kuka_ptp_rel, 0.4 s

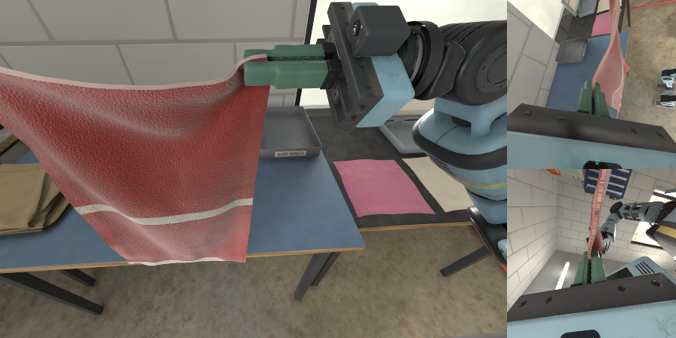R joints 85 35 -31 125 110 -47 -38, 387 -23 1268, -2 100 1, -91 -1 -42, 4. L joints 115 68 -34 123 -64 86 -35, 377 237 1280, 45 -61 -64, -82 -1 -57, 3. Torso joints 426. Base. Head -4 45. Camera 185 -6 1337, 71 -5 -71, -7 -100 0

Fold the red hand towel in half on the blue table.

R: PTP_REL {A1 -3.20, A2 1.20, A3 -0.78, A4 1.37, A5 0.12, A6 1.36, A7 -2.78}
R: GRIP(5.7)
L: PTP_REL {A1 -4.90, A2 3.70, A3 0.44, A4 3.77, A5 -0.42, A6 -4.32, A7 -1.70}
L: GRIP(1.1)
